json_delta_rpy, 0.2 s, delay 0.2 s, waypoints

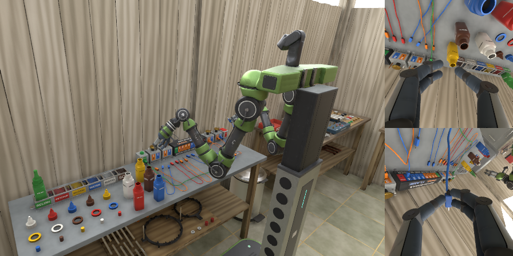R 507 -190 292, 32 83 -46, -64 55 53, 7, tips 0 -14 144, 12 11 146, -12 10 146. L 481 460 271, 43 12 -90, -20 98 3, 22, tips 0 20 145, 12 -19 147, -12 -19 147. Base. Camera -559 1152 902, 69 -62 -38, -65 -76 5

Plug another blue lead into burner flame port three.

{"right": {"position": {"x": 87.7, "y": -28.6, "z": -113.6}, "rotation": {"roll": -21.7, "pitch": 13.3, "yaw": -16.8}, "grip": 0.00, "thumb": {"thumb_x": 0.0, "thumb_y": 22.0, "thumb_z": -11.1}, "index": {"index_x": 0.0, "index_y": -20.5, "index_z": -10.4}, "middle": {"middle_x": 0.0, "middle_y": -18.4, "middle_z": -8.5}}, "left": {"position": {"x": -0.6, "y": 0.7, "z": -0.1}, "rotation": {"roll": -0.3, "pitch": -0.2, "yaw": 0.0}, "grip": 0.18, "thumb": {"thumb_x": 0.0, "thumb_y": 0.3, "thumb_z": 0.1}, "index": {"index_x": 0.0, "index_y": -0.3, "index_z": 0.1}, "middle": {"middle_x": 0.0, "middle_y": -0.3, "middle_z": 0.1}}, "base": {"forward": 0.2, "left": -0.1, "turn_left": 0.0}}
